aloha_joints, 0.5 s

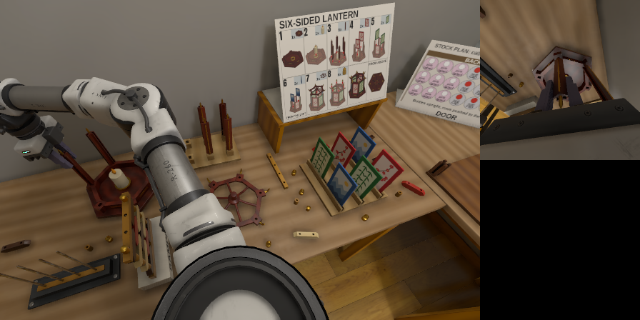R joints -23 96 -98 61 -83 94 -14, 640 493 172, 2 -14 -99, 99 11 0, 24. Torso joints 675. Base. Head 0 52. Camera 245 0 679, 62 0 -79, 0 -100 0
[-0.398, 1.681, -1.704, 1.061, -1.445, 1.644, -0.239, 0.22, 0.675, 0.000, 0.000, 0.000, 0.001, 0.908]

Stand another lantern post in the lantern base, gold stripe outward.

[-0.398, 1.675, -1.708, 1.063, -1.449, 1.636, -0.237, 0.45, 0.674, 0.000, 0.000, 0.000, 0.000, 0.906]
